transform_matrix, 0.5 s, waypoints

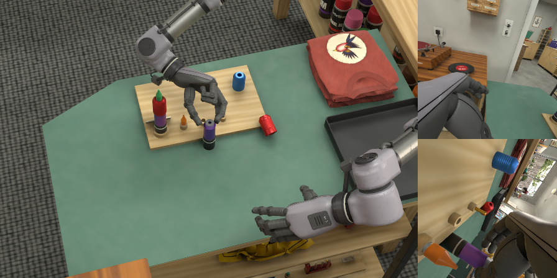R 333 -208 890, 48 83 -29, -87 47 -11, 32, tips 14 21 124, 22 68 125, 5 67 126, -12 43 56, -28 40 51. L 450 122 1042, -15 -69 -71, -98 21 0, 96, tips 15 12 123, 26 -105 124, 5 -106 125, -16 -106 122, -40 -102 103. Base. Camera 1063 482 2321, -40 -38 -83, -71 70 3
right matrix: -0.045 -0.875 0.482 0.333 -0.309 0.471 0.826 -0.208 -0.950 -0.111 -0.291 0.890; gripper: 0.032; thumb: 0.014 0.021 0.124; index: 0.022 0.068 0.125; middle: 0.005 0.067 0.126; ring: -0.012 0.043 0.056; little: -0.028 0.040 0.051
left matrix: -0.143 -0.978 -0.150 0.450 -0.692 0.208 -0.692 0.122 0.708 0.005 -0.706 1.042; gripper: 0.096; thumb: 0.015 0.012 0.123; index: 0.026 -0.105 0.124; middle: 0.005 -0.106 0.125; ring: -0.016 -0.106 0.122; little: -0.040 -0.102 0.103
base: 0.000 0.000 0.000

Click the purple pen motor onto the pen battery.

right matrix: 0.321 -0.862 0.392 0.321 -0.364 0.270 0.892 -0.226 -0.874 -0.429 -0.227 0.906; gripper: 0.030; thumb: 0.015 0.025 0.124; index: 0.022 0.070 0.125; middle: 0.005 0.070 0.126; ring: -0.012 0.041 0.065; little: -0.027 0.038 0.059
left matrix: -0.143 -0.978 -0.150 0.450 -0.692 0.207 -0.691 0.122 0.707 0.004 -0.707 1.042
